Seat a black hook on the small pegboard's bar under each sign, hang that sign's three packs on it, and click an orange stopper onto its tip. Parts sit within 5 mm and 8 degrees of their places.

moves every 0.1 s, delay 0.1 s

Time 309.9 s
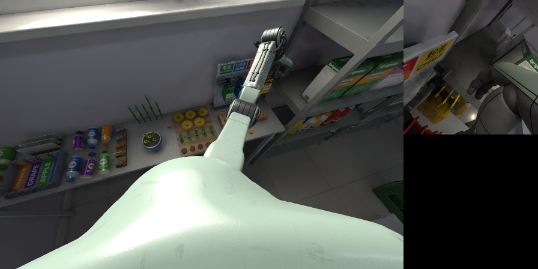C560 R602625413504600494593499537074t519511649i531603650m508605650r487548580e539601329

R498515477500494501500t500510500i500490500m500489500
R497516479500494501500t500509500i500490500m500489500
R497516480500494501500t500509500i500489500m500489500
R496517481500494501500t500507500i500495500m500495500
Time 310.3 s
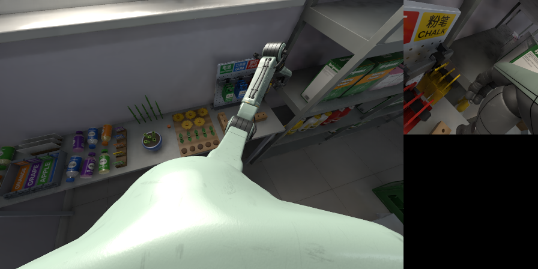C560 R601632403504600495589499546048t519523649i531590650m508591650r487548580e538615321

R495518482500494501500t500502500i500496500m500495500
R494519483500494501500t500499500m500499500
R493520484500494501500t501506498i499495499m500496499r500500498
R493520485500494501500t500501500i500499500m500499500r500501500
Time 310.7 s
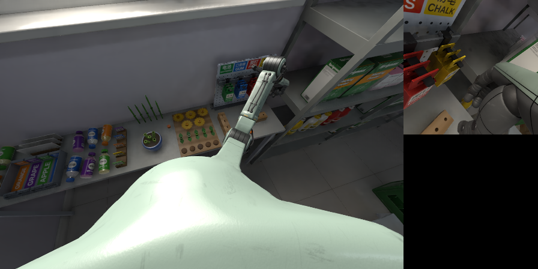C560 R599640395503600495584500554036t519528649i531583650m508584650r487548580e537626313

R493521485501494501500t500504500i500498500m500498500
R493521485501494501500t500509498i500496499m500496499r500501497
R492521485500494501500t500501500i500499500m500499500r500499500
R492521485500494501500t500496501i500503501m500501501r500499501
